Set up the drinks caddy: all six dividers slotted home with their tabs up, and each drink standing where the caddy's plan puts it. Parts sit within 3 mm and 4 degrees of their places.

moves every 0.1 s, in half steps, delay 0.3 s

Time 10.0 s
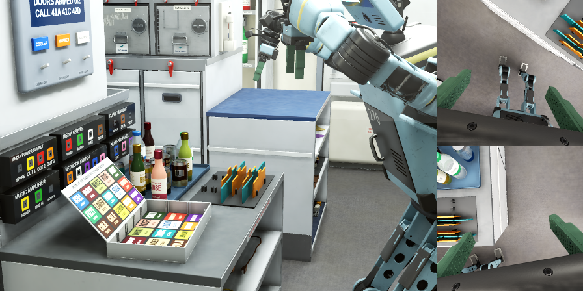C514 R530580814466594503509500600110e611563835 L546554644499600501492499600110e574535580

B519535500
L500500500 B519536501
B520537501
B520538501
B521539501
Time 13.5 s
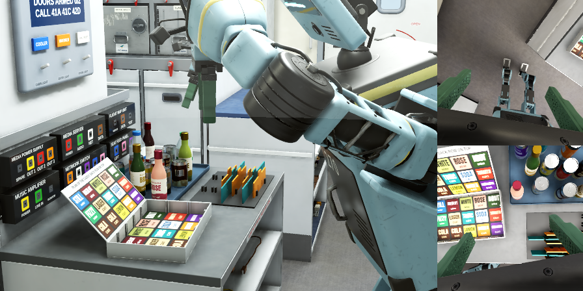C514 R474580685466594503508500600110e556563709 L493554516499600501490499599110e522535454

hold
hold
R504504502500496500460
R509508504499488497460
R515514510500480496460
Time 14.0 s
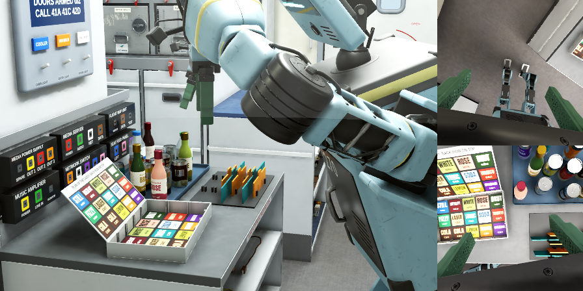C514 R474580683466594503508500600110e555563708 L492554515499600501490499599110e522535453

R520520514501474494460
R523524516500468491460
R525526517500464491462
R527526518502464492500
R527526518503466490500
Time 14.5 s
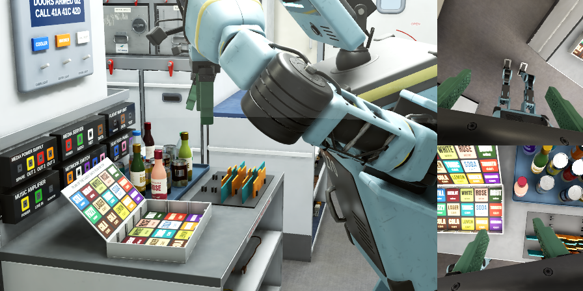C514 R477583686470595497490500600051e560565709 L492554515499600501490499599110e522535453

R527526518503466490500
R525526517504464493500
R526524520504464493500
R526524520504466491500
R526526520506466492500
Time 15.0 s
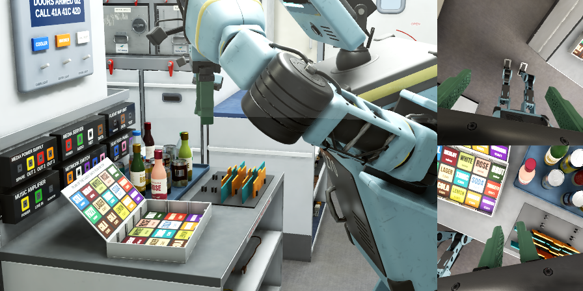C514 R485591691480598491457500591020e566566710 L492554515499600501490499599110e522535453

R526526520505464494500
R526526520505464494500
R525524521507466495500e515508501
R525524521507466495500e513510500
R525526521507464495500
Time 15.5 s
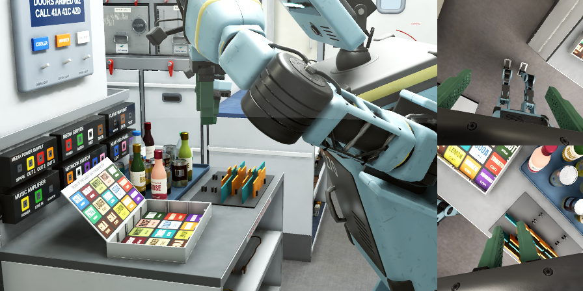C514 R491597696490599490432500573020e570566710 L492554515499600501490499599110e522535453

R525534521507464495500
R523546520507466495500
R522568520506470496500
R519588516507474499500
R513594511504480500500
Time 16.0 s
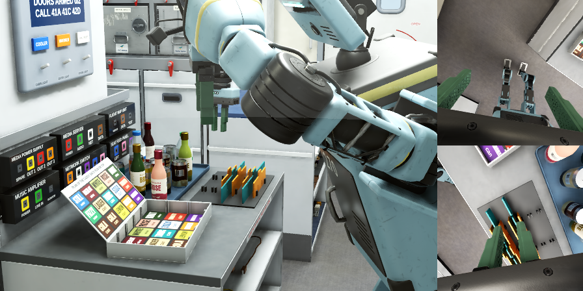C514 R499606702498600495410500543020e576568710 L492554515499600501490499599110e522535453

R506588505503490499500e504506500
R503566504
R500542500500498500500
R500520500
R500504500
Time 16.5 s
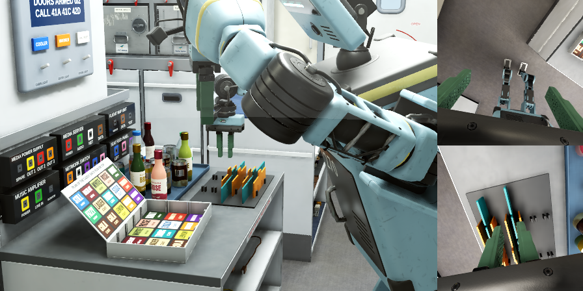C514 R503629706501600500404501526020e579568709 L492554515499600501490499599110e522535453

hold
R500500500
R500502500
R500510500
R500522500499502502500
R499540502
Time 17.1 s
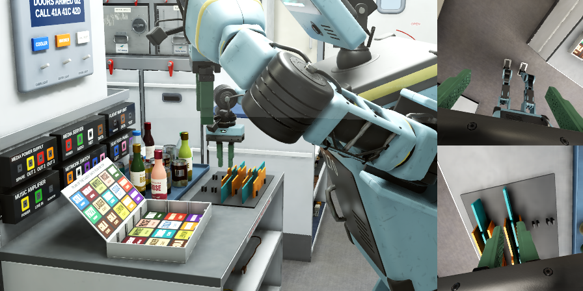C514 R503633706501600500403501525020e579568709 L492554515499600501490499599110e522535453

R501554503
R502556501502500501500
R500548500
R500548500e488508501
R500546500
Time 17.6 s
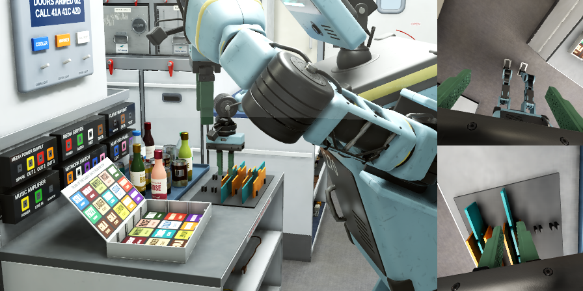C514 R503643706500600499404500526020e577568710 L492554515499600501490499599110e522535453

R498536499
R500526500
R500516500
R500504500
hold
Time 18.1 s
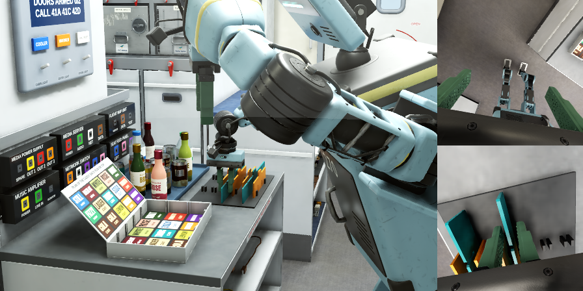C514 R503655706500600500404500526020e573569710 L492554515499600501490499599110e522535453

R500500500500500500480
R500500500
hold
hold
hold
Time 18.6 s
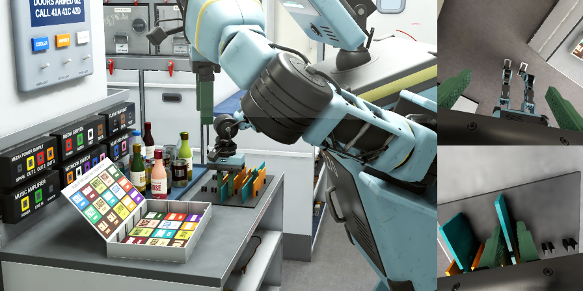C514 R503656706500600500404499526009e573569710 L492554515499600501490499599110e522536453

hold
R500488500
R500474500
R500454500
R500438500
R500430500
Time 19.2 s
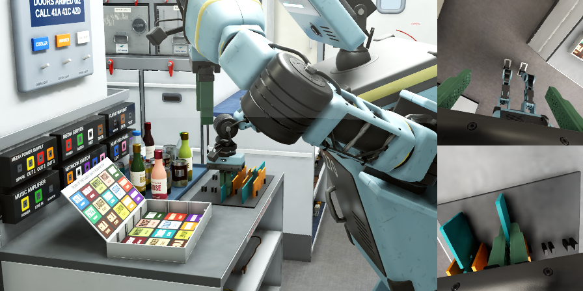C514 R503654706499600500404499526004e574568710 L492554515499600501490499599110e522536453

R500434500e516504499
R500450500
R500468500
R502486501
hold
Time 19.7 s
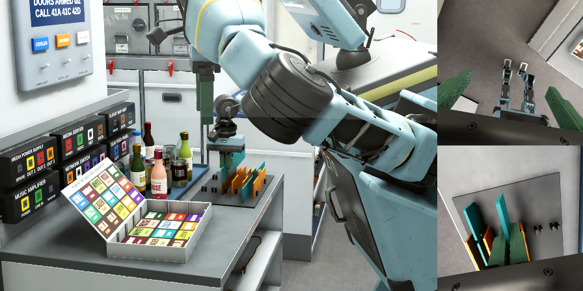C514 R503638706499600500404499526004e579568709 L492553515499600501490499599110e522535453

hold
R498486499
R495472493
R484470470
R468474446503498499500
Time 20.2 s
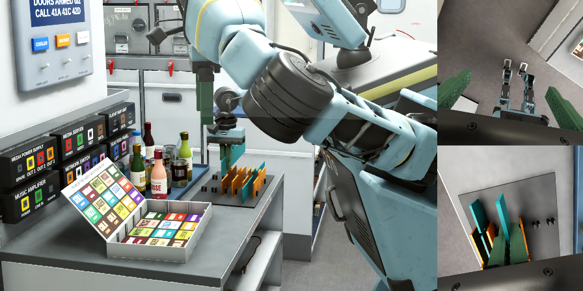C514 R503635706500600500404500526004e579568709 L492554515499600501490499599110e522535453

R456486427
R450500417
R449506414500498500500
R450504413500496500500
R450504413503496499500
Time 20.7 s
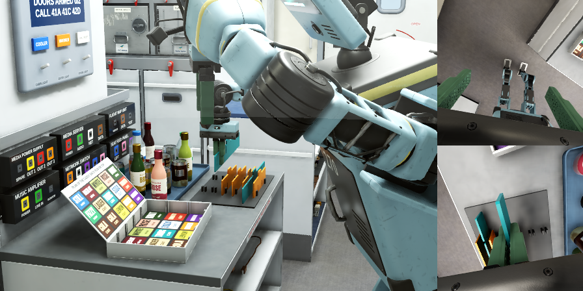C514 R495629693500600501403500526004e568567710 L492554515499600501490499599110e522535453

R450506413
R449506414
R449504414500498500500
R449504414502496501500
R449504414e413496459
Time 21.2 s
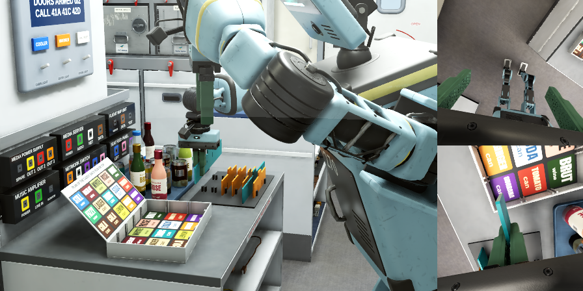C514 R481630668501600502403500524004e544568706 L492554515499600501490499599110e522535453

R449504414502498501500
R450504413
R450504413500498500500
R449506414501498498500
R449506414503498499500
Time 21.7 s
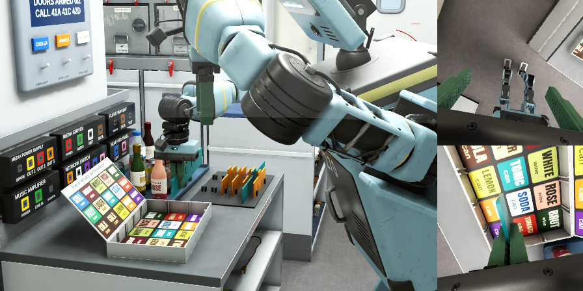C514 R467632644500600503402500521004e520568693 L492554515499600501490499599110e522535453

R449506414502496501500
R453504419e444498428
R459502429502498501500
R468502448
R481504466
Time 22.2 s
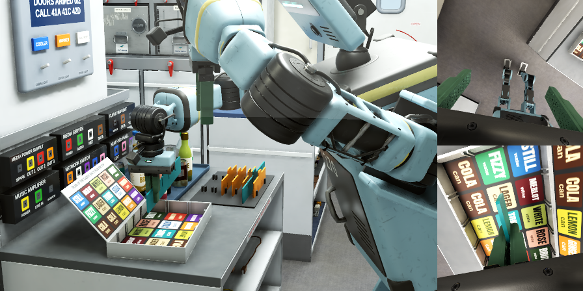C514 R453634620501600504402501519004e501569673 L492554515499600501490499599110e522535453

R492500485
hold
hold
hold
R503520499
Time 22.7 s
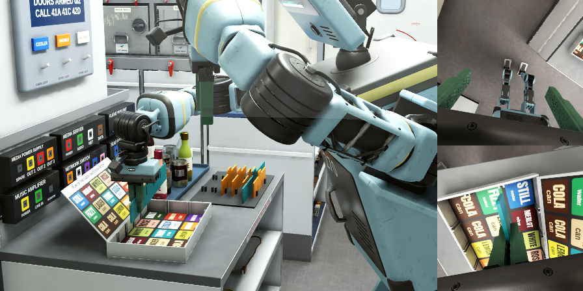C514 R447634609501600505402500519004e496569665 L492554515499600501490499599110e522535453

R505540498
R504548500
R502544501
R500536500500498500500
R500530500
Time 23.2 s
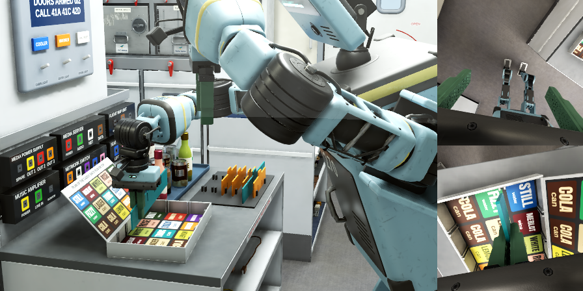C514 R447641609501600505402500519004e496573664 L492554515499600501490499599110e522536453

R500522500
R501518498
R499512497
R498508495
R500508496
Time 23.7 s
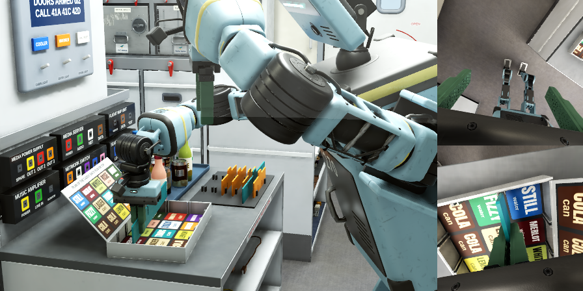C514 R447649609501600504402500518004e496577663 L492554515499600501490499599110e522535453

R500510496497500501500
R499514497493500501500
R500518500493500501500
R500524500495500502500
R500526500
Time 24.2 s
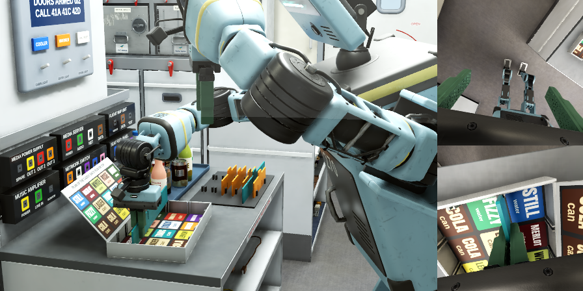C514 R447651609501600504402500518004e496578663 L492554515499600501490499599110e522535453

R500518500
R500506500500500500500
hold
hold
R500502500500500500517
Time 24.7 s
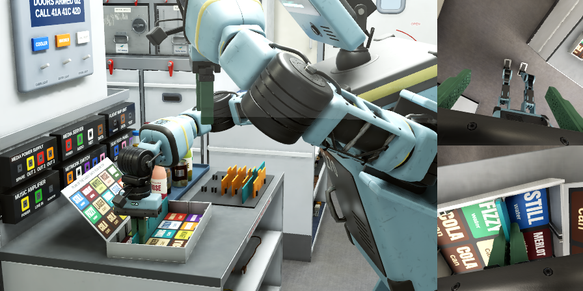C514 R447657609500600500402500518004e497581664 L492554515499600501490499599110e522535453

hold
hold
hold
R500492500
R500478500
R501456503
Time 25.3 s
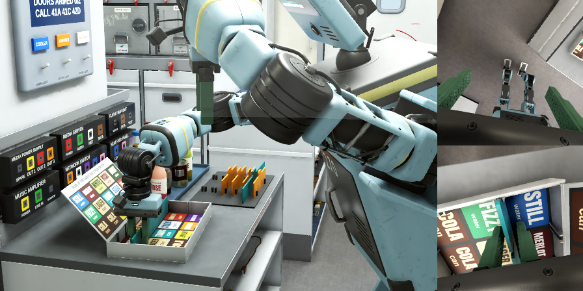C514 R447657609500600500402500518021e497581664 L492554515499600501490499599110e522535453

R504432506
R519430525e514460534
R541448552500502500500
R556472572
R562484582500502500500
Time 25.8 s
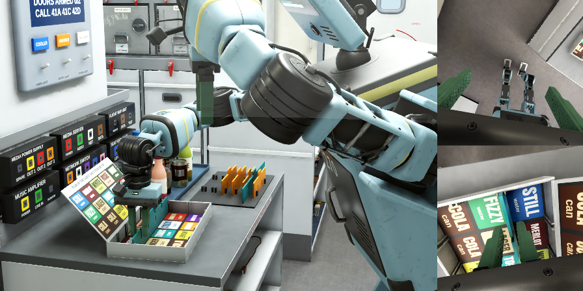C514 R448648610500600500402500518021e498577666 L492554515499600501490499599110e522535453

R562490582501502498500
R563490580501504498500
R565490581
R563492580498502499500
R564492583499502497500
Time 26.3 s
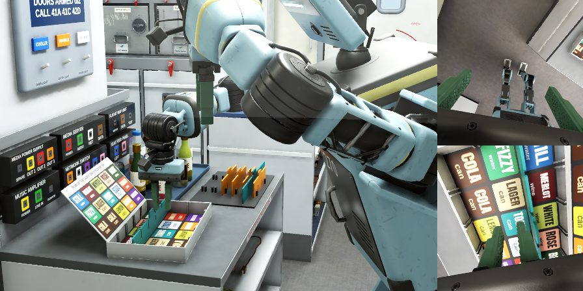C514 R462639629499600500402499520021e512571686 L492554515499600501490499599110e522535453

R565492581501502498500
R563492580500502500500
R563492580500504500500
R563490580
R563490580501502498500
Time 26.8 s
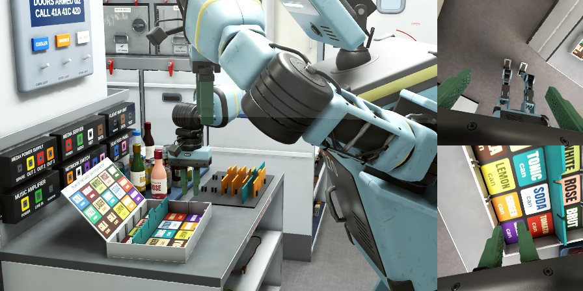C514 R482636654500600500403500522021e542569705 L492554515499600501490499599110e522535453

R564492583501502498500
R562492582500504500500e600500505
R563490580e599502498
R563490580501502498500e595498493
R561492579501502498500e584498488
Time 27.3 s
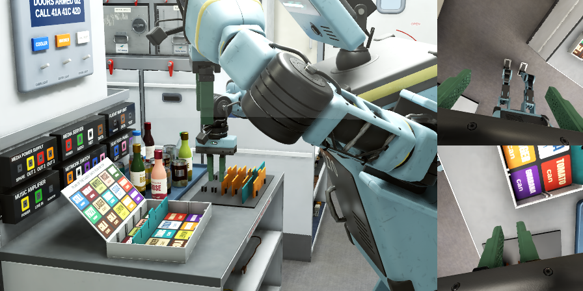C514 R499633676500600500403500525021e571567710 L492554515499600501490499599110e522536453

R558494573
R543498557500502500500
R525510535
R511514514
R504508506
